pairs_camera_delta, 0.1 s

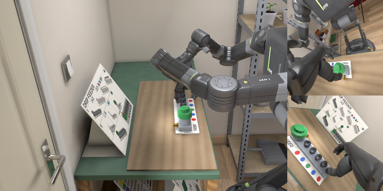R 196 -87 1502, 7 87 48, -96 19 -22, 60, tips 15 9 124, 24 84 126, 7 84 125, -10 41 65, -21 40 58. L 182 12 1272, 6 87 49, -92 24 -31, 60, tips 15 -9 124, 24 -85 125, 6 -85 125, -10 -40 66, -22 -39 58. Base. Camera 843, -7 -87 -49

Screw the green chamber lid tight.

R: position x=-1 y=-4 z=-2 rotation rx=-0.1 ry=+0.1 rz=-0.1 grip=+1 thumb thumb_x=+0 thumb_y=+0 thumb_z=+1 index index_x=+0 index_y=+0 index_z=+0 middle middle_x=+0 middle_y=+0 middle_z=+0 ring ring_x=+0 ring_y=-1 ring_z=+1 little little_x=+1 little_y=+0 little_z=+1 | L: position x=+0 y=+0 z=-5 rotation rx=-0.1 ry=+0.1 rz=-0.1 thumb thumb_x=+0 thumb_y=+1 thumb_z=+0 index index_x=+0 index_y=-1 index_z=+0 middle middle_x=+0 middle_y=-1 middle_z=+0 ring ring_x=+0 ring_y=+0 ring_z=+0 little little_x=+0 little_y=+0 little_z=+1 | base forward=+0 left=+0 turn_left=+0.0
